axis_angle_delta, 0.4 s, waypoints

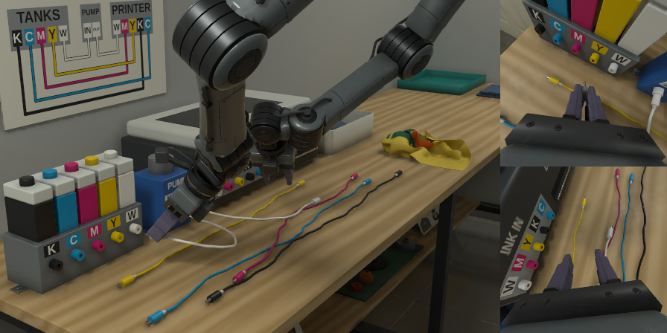R 448 -79 90, 23 -60 -77, -93 -36 0, 42. L 477 297 81, 61 22 -76, 33 -94 0, 12. Base. Camera -313 1140 570, 54 -79 -30, -82 -57 0

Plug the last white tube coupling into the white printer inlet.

right position: -2.2 -4.4 -1.1; rotation: -0.01 0.01 -1.00 17.5; gripper: 4.5
left position: 1.4 -2.5 0.0; rotation: -0.02 0.02 -1.00 14.4; gripper: 0.0
base: 0.0 0.0 0.0
